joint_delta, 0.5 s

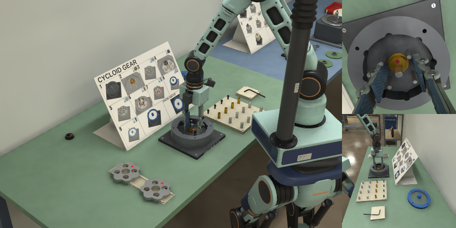R joints -55 28 2 123 -2 28 113, 247 334 44, 0 0 -100, -81 -58 0, 46. Torso joints 375. Base. Camera -1148 811 1064, 81 -22 -55, -27 -96 0

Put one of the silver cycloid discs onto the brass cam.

R492440522459491606458500
